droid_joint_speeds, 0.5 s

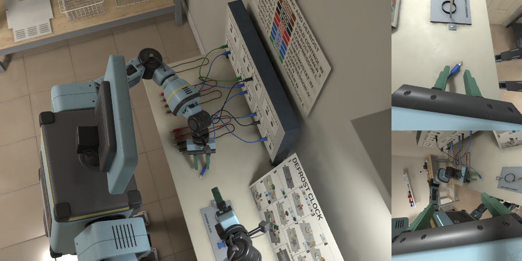R joints -17 109 53 110 -23 65 -165, 407 -232 387, 2 84 -55, 23 -54 -81, 110. L joints 92 35 -93 105 95 -53 -41, 419 27 38, -13 -56 -82, -97 23 0, 34. Torso joints 457. Base. Camera 257 -527 1623, 10 41 -91, 96 -29 -2

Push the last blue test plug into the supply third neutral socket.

[-0.01, 0.00, 0.00, 0.00, 0.00, 0.00, -0.01, 0.00, -0.06, -0.05, -0.06, -0.09, -0.02, 0.08, -0.06, 0.69, 0.002, 0.000, 0.000, 0.000]
